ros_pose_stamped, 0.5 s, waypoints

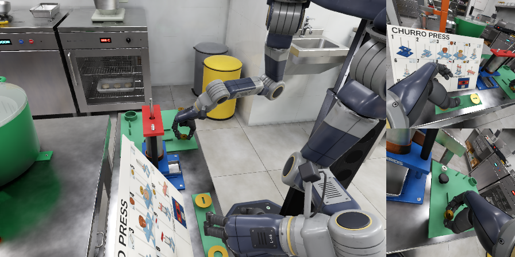R 405 -192 38, 0 0 -100, 90 -43 0, 21, tips 16 28 124, 24 64 126, 6 65 125, -10 40 61, -21 40 56. L 387 286 192, 7 -74 -67, -100 -9 0, 59, tips 15 -9 124, 23 -84 125, 6 -84 125, -10 -41 66, -21 -39 60. Base. Camera 532 580 643, -17 -79 -59, -98 18 4
right_pose: {position: {x: 0.4049, y: -0.1923, z: 0.0381}, orientation: {x: -0.847, y: -0.532, z: -0.001, w: 0.002}}
right_gripper: {position: 0.0211}
right_thumb: {thumb_x: 0.0155, thumb_y: 0.0283, thumb_z: 0.1238}
right_index: {index_x: 0.0238, index_y: 0.0641, index_z: 0.1256}
right_middle: {middle_x: 0.0058, middle_y: 0.0648, middle_z: 0.1253}
right_ring: {ring_x: -0.0098, ring_y: 0.0400, ring_z: 0.0609}
right_little: {little_x: -0.0210, little_y: 0.0399, little_z: 0.0556}
left_pose: {position: {x: 0.3866, y: 0.2858, z: 0.1917}, orientation: {x: 0.676, y: -0.614, z: 0.301, w: 0.274}}
left_gripper: {position: 0.0595}
left_thumb: {thumb_x: 0.0146, thumb_y: -0.0093, thumb_z: 0.1243}
left_index: {index_x: 0.0233, index_y: -0.0838, index_z: 0.1251}
left_middle: {middle_x: 0.0062, middle_y: -0.0837, middle_z: 0.1253}
left_ring: {ring_x: -0.0099, ring_y: -0.0406, ring_z: 0.0656}
left_little: {little_x: -0.0215, little_y: -0.0386, little_z: 0.0595}
base: {forward: 0.0000, left: 0.0000, turn_left: 0.000}

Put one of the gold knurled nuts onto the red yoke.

right_pose: {position: {x: 0.4045, y: -0.1923, z: 0.0545}, orientation: {x: -0.847, y: -0.532, z: -0.001, w: 0.002}}
right_gripper: {position: 0.0063}
right_thumb: {thumb_x: 0.0170, thumb_y: 0.0456, thumb_z: 0.1186}
right_index: {index_x: 0.0225, index_y: 0.0552, index_z: 0.1231}
right_middle: {middle_x: 0.0055, middle_y: 0.0558, middle_z: 0.1221}
right_ring: {ring_x: -0.0098, ring_y: 0.0409, ring_z: 0.0571}
right_little: {little_x: -0.0213, little_y: 0.0410, little_z: 0.0529}
left_gripper: {position: 0.0592}
left_thumb: {thumb_x: 0.0147, thumb_y: -0.0085, thumb_z: 0.1243}
left_index: {index_x: 0.0233, index_y: -0.0839, index_z: 0.1251}
left_middle: {middle_x: 0.0062, middle_y: -0.0845, middle_z: 0.1251}
left_ring: {ring_x: -0.0099, ring_y: -0.0407, ring_z: 0.0651}
left_little: {little_x: -0.0213, little_y: -0.0386, little_z: 0.0596}
base: {forward: 0.0001, left: -0.0001, turn_left: 0.000}
